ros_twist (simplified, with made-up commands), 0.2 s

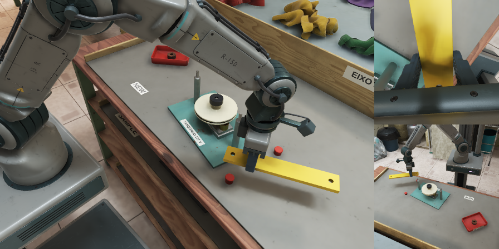R 429 -386 122, 1 0 -100, -91 -43 -1, 44. Base. Camera 15 -579 661, 50 51 -70, 71 -70 0

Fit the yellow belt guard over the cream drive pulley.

twist: {linear: {x: 0.036, y: 0.216, z: 0.085}, angular: {x: 0.00, y: 0.00, z: -0.50}}
gripper: {position: 0.034}
cmd_vel: {linear: {x: 0.000, y: 0.000}, angular: {z: 0.00}}
